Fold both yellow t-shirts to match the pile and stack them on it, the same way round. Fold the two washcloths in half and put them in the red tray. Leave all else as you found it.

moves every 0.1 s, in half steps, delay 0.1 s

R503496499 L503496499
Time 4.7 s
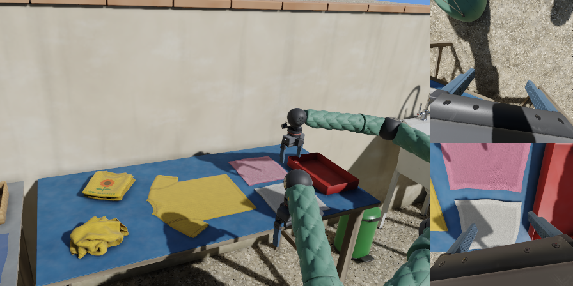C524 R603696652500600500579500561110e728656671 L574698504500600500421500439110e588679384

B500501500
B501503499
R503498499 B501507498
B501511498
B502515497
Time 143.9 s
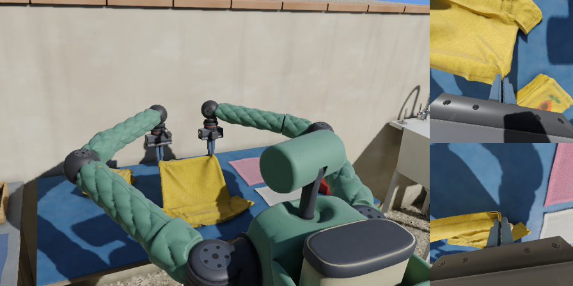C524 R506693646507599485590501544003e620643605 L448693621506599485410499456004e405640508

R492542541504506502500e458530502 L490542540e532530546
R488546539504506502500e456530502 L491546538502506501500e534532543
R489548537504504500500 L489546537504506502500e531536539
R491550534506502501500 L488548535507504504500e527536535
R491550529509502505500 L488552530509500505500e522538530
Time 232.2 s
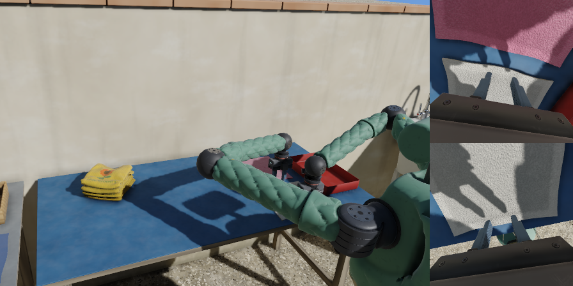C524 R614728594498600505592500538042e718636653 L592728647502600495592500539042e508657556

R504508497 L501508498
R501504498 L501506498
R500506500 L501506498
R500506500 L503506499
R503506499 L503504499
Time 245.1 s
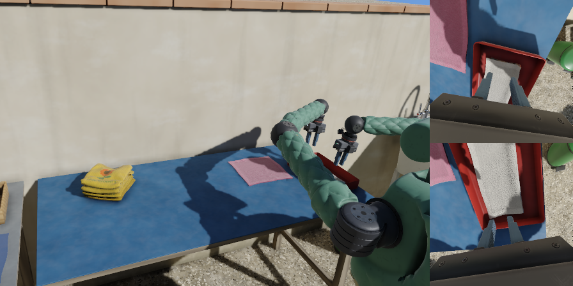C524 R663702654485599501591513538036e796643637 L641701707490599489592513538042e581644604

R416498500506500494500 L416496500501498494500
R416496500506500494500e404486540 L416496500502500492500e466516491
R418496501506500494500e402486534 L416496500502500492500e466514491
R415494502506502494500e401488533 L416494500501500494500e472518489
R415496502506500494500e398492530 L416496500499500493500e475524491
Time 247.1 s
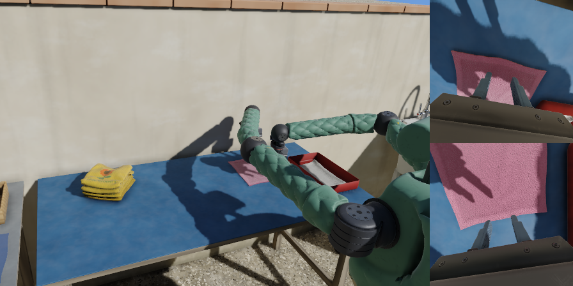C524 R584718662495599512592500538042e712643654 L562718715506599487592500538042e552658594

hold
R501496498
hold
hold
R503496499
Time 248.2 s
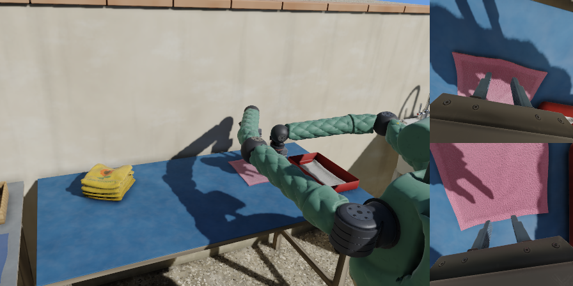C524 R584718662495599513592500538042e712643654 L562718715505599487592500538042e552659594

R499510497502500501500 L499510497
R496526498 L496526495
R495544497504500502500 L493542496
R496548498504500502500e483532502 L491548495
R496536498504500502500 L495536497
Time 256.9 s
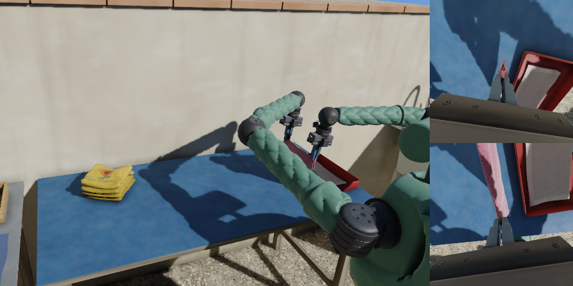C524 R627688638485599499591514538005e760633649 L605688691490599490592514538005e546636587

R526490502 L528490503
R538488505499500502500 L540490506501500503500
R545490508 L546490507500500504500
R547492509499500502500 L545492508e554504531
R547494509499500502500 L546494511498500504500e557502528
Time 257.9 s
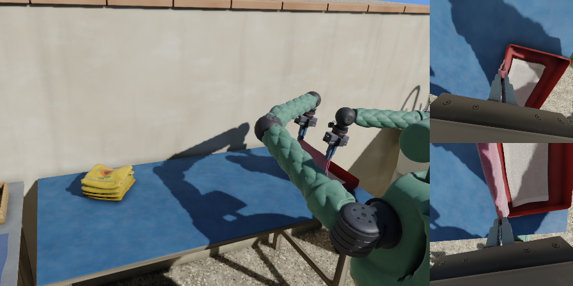C524 R646690643480598497591520537005e782640643 L624690696484598488590520538005e563635596

R516542504498500508500 L516542504498500508500
R516542504497500510500 L516542504497500510500
R521538507497500510500e533536488 L520538506497500510500
R526536507495500509500e537536486 L525536509497500510500
R531532510495500509500e539534482 L529532509497500510500
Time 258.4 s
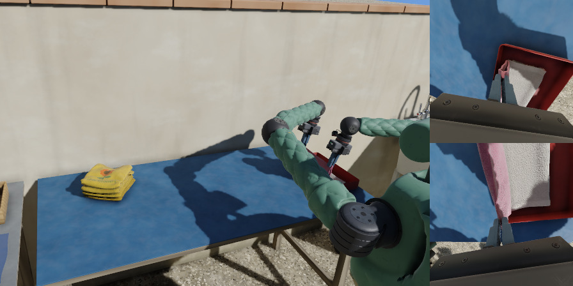C524 R652701646473596495589527537005e791648640 L630701699477596485589527537005e572640600

R531532510495500509500e544536481 L531530510497500510500
R530530512497500510500e543534480 L531530510497500510500
R530530512497500510500e538534480 L531530510497500510500
R531530510496500507500e536528479 L531530510497500510500
R533530511496500507500 L530532512497500510500
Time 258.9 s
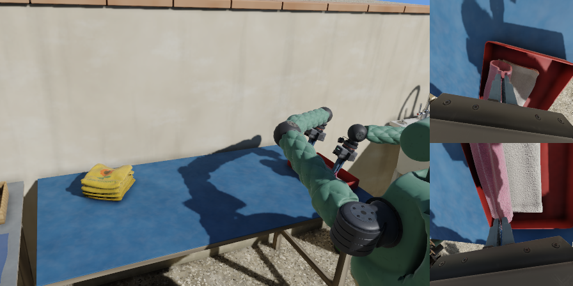C524 R660710649465593491586536536005e802655634 L638710702469593481586536536005e585644605

R532530512498500508500 L532532512496502507500
R532528512498500508500 L533526511498502508500e582532516
R533530511496500507500 L533528511498500508500
R533530511497500505500 L533528511499500506500
R533532511498500504500 L531532510498500504500
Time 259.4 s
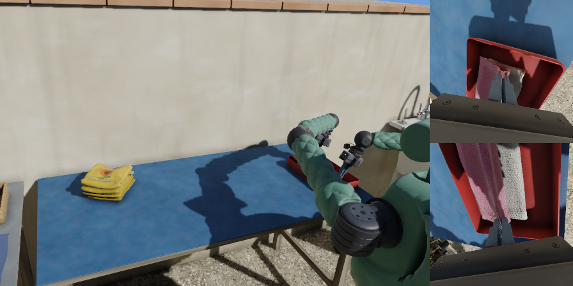C524 R669719653458590488583543534005e812660627 L647718706462590479583543535005e601651609

R528526511498500504500 L527526510500500504500
R521520507 L522520505
R514510503 L513512500
L505504498
R499498497
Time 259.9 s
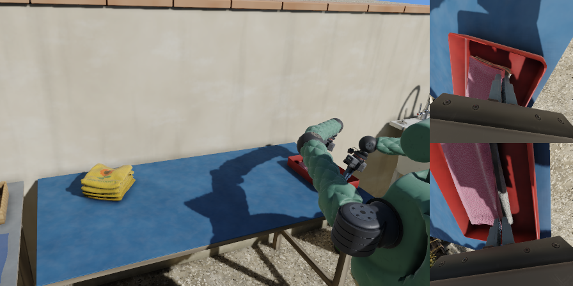C524 R675725655456589487582545534005e818664623 L653725708460589478582545534005e612657610

hold
L497496496499500502500
hold
hold
R501496498500500500521 L499496497500500500521
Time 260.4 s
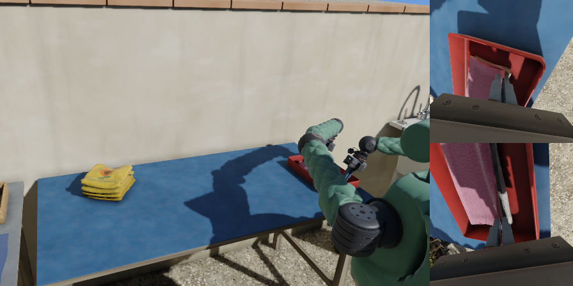C524 R675725655456589487583545534005e818664623 L653725709460589478582546534005e614658610

R499494497 L499494497
R499492497 L500492496
R501490498 L500490496
R506486501 L505486498501500498500
R511476501502500496500 L511478501502500496500
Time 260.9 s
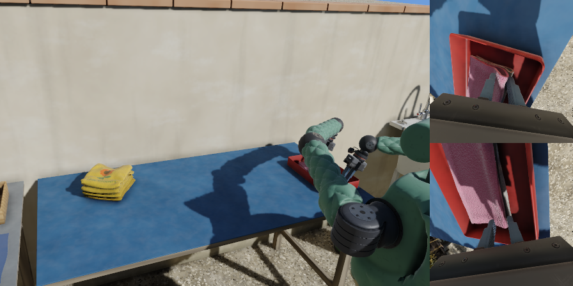C524 R676723656457589487583545534026e819664622 L654723709460589478582545534026e615657610

R516458504504500493500 L515460501504500493500
R516442504506500489500 L515442501505500487500e525482500
R504432500509500482500 L503432499508500481500e494474499
R489430492512500477500 L489430494508500477500e461476493
R473434483510500476500 L469434490509500475500e438480494
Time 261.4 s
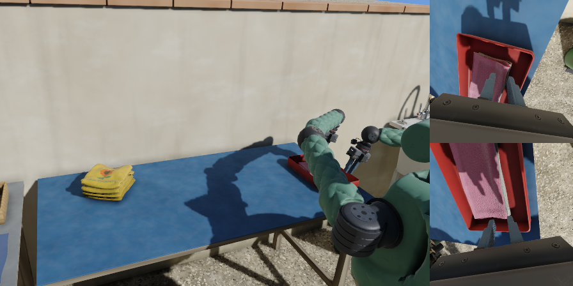C524 R678712656465593492586535536026e818660622 L656711710469593482586535536026e612651609

R466438479510500478500 L462438486509498475500e433482494
R462446478510500481500 L457446484507498479500
R460454477508500484500 L458456482505500482500
R467468480507500488500 L465468486504500488500
R478480486504500493500 L477480488502500492500
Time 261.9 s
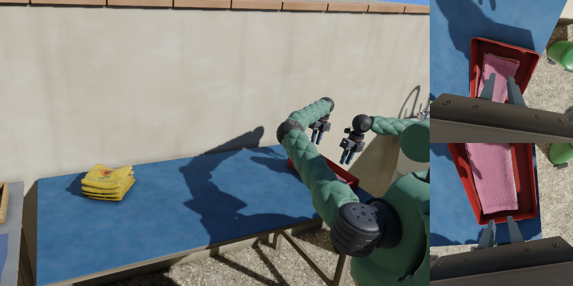C524 R669698652482598500591516538026e805649632 L647698707487598488591516538026e588643605

R490490493e481494510 L490488493
Re491496504
hold
hold
hold
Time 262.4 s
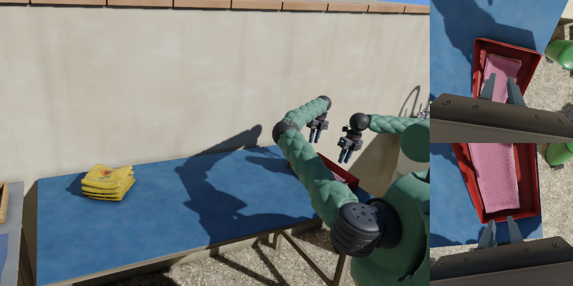C524 R668697651484599501591514538026e801646634 L645696706490599488592514538026e583642604

hold
R497496496
R497496496
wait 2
R499496497501500498540 L490494488502496501540
R501492494501498498540 L480492478503492499540
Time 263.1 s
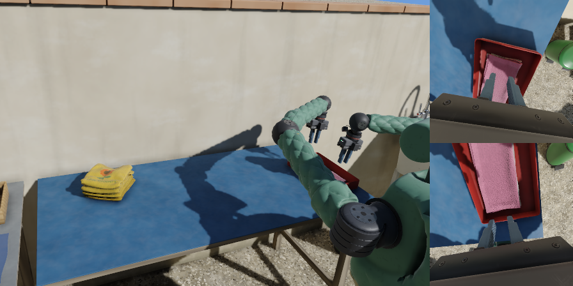C524 R667697651484599501591514538026e800646634 L644697706490599488592514538026e583642604

R503486490499494497540 L462486461503484499540e456500488
R506482489499492497540 L446482448503478499540e435492477
R507480488500492496540 L437478439503474499540e422488468
R509480487500492496540 L435480436504474497540
R509480487500490496522 L436480437504472497520
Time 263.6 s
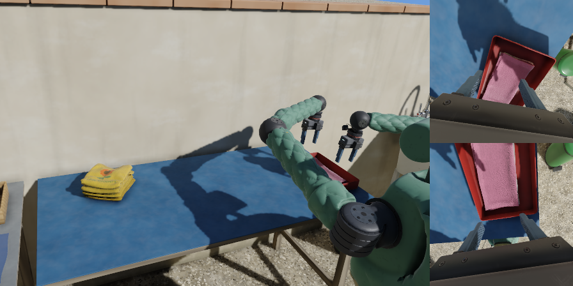C524 R668694649487599500590512542088e800645634 L634694697492599489585513551090e566639598

R508480489502490496500 L435480438503472499500
R508480489502490496500 L435480438503472499500e430492458
R508480489500490496500 L436480437503474499500
R509480487500492496500 L435478436504472500500
R507480488500492496500 L435480438503474499500
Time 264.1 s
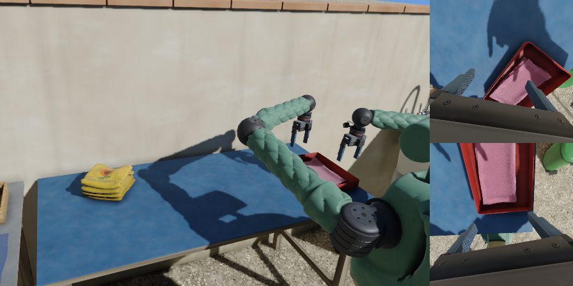C524 R671689647490599500586509550110e801643633 L617689681495600492570509571110e543635584

R508480489500490496500 L434480437503472499500e437496448
R508480489501490494500 L437480439503474499500e441496448
R509480487501492494500 L436478437504472500500e440494443
R507478488500492496500 L436480437504474497500e442498442
R508480489500490496500 L435480438504474497500
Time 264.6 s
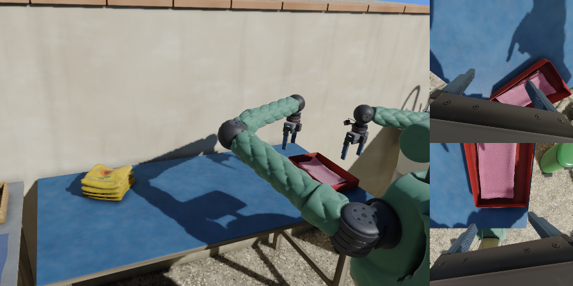C524 R673685644494600500582505557110e801641633 L601685665497600495550506586110e524632568

R508482489502490496500 L437480439503472499500
R508482489502492496500 L435480438503472499500
R509480487500492496500 L434482437503472499500e452500436
R507480488500490496500 L439482440503474499500e457498436
R507482488500492496500 L443480445504478500500e463500442
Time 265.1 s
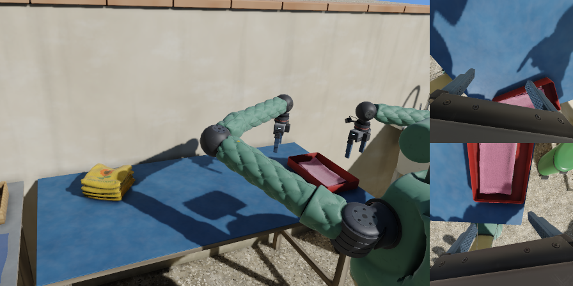C524 R676681641498600500577502564110e802639632 L584680650500600498527502596110e508631549

R507486490499494497500 L456486456503482499500e472506455
R504488493501496498500 L472490472500488500500
L487494486500494500500
hold
hold
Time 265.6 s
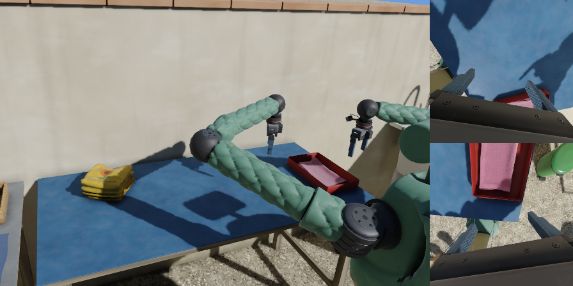C524 R677678640500600500574500568110e802638631 L574678641500600500513500599110e501630537

hold
hold
hold
hold
hold
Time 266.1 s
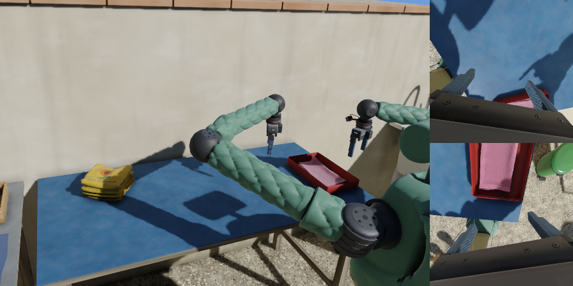C524 R677678640500600500574500568110e802638632 L574678641500600500513500599110e501630537

hold
hold
hold
hold
hold
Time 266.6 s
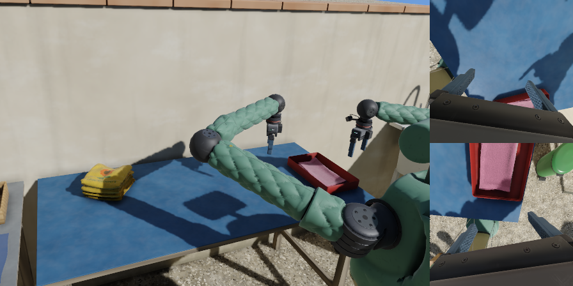C524 R677678640500600500574500568110e802638632 L574678641500600500513500599110e501630537

done
